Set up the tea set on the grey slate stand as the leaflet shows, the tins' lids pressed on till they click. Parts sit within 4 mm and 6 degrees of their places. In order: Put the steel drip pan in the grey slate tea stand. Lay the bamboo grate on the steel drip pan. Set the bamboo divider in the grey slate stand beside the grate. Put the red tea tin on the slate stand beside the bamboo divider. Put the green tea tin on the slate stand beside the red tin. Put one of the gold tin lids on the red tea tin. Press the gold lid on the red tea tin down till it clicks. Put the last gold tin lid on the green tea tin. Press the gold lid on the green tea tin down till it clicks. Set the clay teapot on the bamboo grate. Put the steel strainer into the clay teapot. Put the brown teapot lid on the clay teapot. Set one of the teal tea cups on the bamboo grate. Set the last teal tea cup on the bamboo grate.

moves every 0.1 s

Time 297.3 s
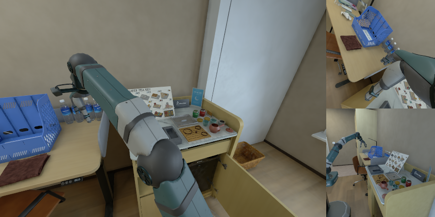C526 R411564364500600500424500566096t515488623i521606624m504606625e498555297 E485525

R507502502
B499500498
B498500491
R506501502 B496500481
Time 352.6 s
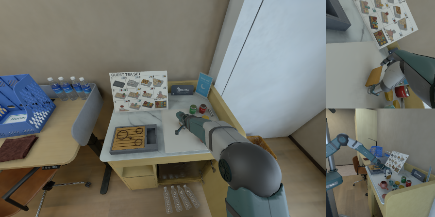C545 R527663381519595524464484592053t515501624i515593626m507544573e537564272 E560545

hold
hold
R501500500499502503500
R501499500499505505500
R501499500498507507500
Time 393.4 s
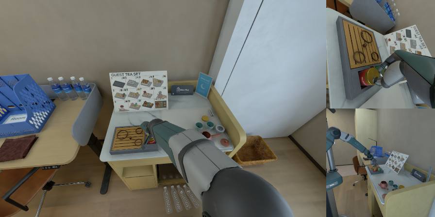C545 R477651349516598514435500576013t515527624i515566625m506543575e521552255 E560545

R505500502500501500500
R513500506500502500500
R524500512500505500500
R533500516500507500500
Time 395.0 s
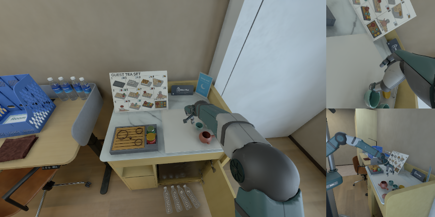C545 R542652381520598505473500596041t515509624i515585625m506543575e542562271 E560545

R550501524501508500500
R550503524500507500500
R549506523500507499500
R545508521501506499500
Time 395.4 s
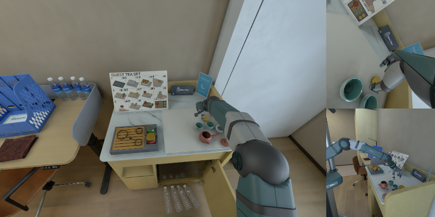C545 R562654391521598503483501599041t515509624i515585625m506543575e549571277 E560545

R539511518501505500500
R531514514500504500500
R522517510500503500500
R512517505
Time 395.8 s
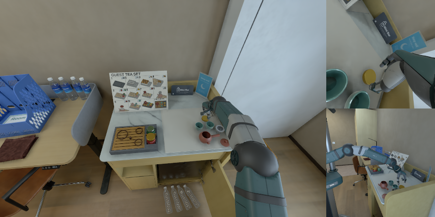C545 R573660396521598502489501599041t515509624i515585625m506543575e555582283 E560545

R505512502
R502506500
hold
hold
hold
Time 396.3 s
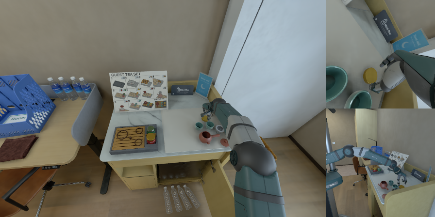C545 R574662397521598502489500599041t515509624i515585625m506543575e556584284 E560545

R500508499
R500516499501500500500
R500519499
R500515500t500506500i500495500
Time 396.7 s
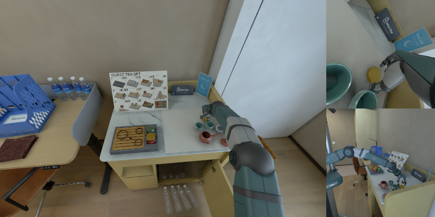C545 R574667396522598503489500599041t515509624i515585625m506543575e556585284 E560545

R500509500
Rt500506500i500495500
Rt500504500i500495500
Rt500503500i500495500
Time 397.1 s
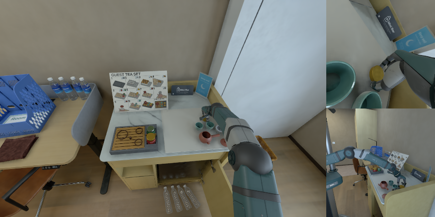C545 R574669397522598503489500599032t515515624i515580625m506543575e556587285 E560545

Rt500499500i500499500
Rt500504500i500496500m500500499
Rt501510499i501491499m500500497
Rt501514498i501488498
